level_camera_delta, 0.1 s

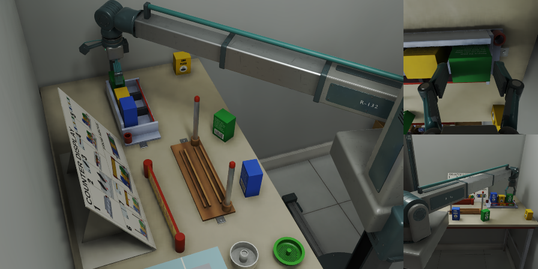R -247 999 1252, 0 100 0, -34 0 94, 66. Base. Camera 1963, 3 71 70, 100 -4 0

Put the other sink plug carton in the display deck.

R504478504501497499508 B500500500
